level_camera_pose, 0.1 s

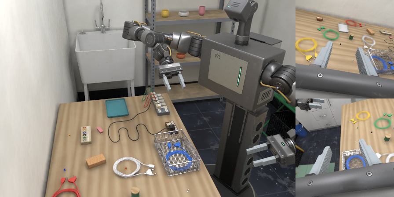R 129 587 1083, 28 48 -83, -95 3 -30, 60. L 378 675 722, -95 29 -7, -8 -1 100, 51. Base. Camera 965, 0 51 86, 100 0 0
R532647521528548417405503470060 L594669430405529493492499600051 B500500500

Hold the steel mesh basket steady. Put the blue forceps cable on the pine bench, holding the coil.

R529661517520553418402508481042 L586678434410541490490500599035
